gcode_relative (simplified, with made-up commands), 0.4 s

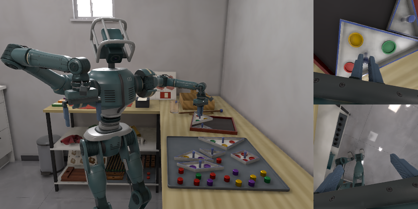R 382 -290 292, 0 0 -100, 0 -100 0, 110. L 120 653 75, 0 0 -100, -5 -100 0, 13. Base. Camera 1216 -552 583, -78 57 -26, 59 81 1

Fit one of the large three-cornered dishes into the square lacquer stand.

T2 G91 G1 X-0.6 Y1.0 Z-2.4 A0.0 B0.0 C0.0 S0.0
